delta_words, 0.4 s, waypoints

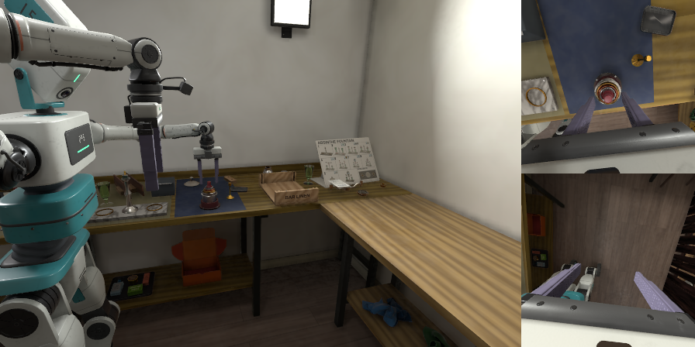R -244 195 601, 0 100 0, 26 0 -97, 128. L -249 434 1259, 0 100 0, 97 0 26, 63. Base. Camera 569, 0 30 95, 100 -1 0

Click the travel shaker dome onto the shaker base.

R right 0 L left 3 up 19 away 3 B500500500
